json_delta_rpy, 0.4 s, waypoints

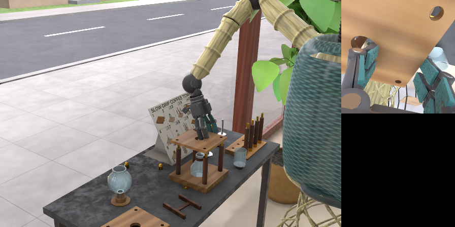R 561 -118 223, -39 2 -92, -7 -100 1, 70. Base. Camera -118 1305 919, 49 -79 -36, -85 -53 1

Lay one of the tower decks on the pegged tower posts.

{"arm": {"position": {"x": 6.3, "y": -24.3, "z": -6.2}, "rotation": {"roll": 0.5, "pitch": -0.3, "yaw": 0.4}, "grip": 0.53}, "base": {"forward": 0.1, "left": 0.0, "turn_left": 0.0}}
